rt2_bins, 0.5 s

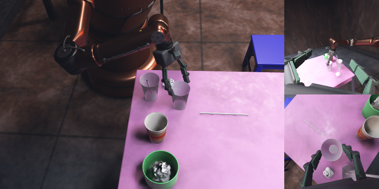R 743 -195 626, 38 4 -92, 10 -100 0, 83. L 539 128 899, 38 -92 -7, -86 -33 -39, 138. Camera 1327 -770 1543, -54 36 -76, 63 77 -8

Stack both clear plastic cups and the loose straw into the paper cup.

0 129 126 142 128 128 128 109 128 128 128 128 128 128 0
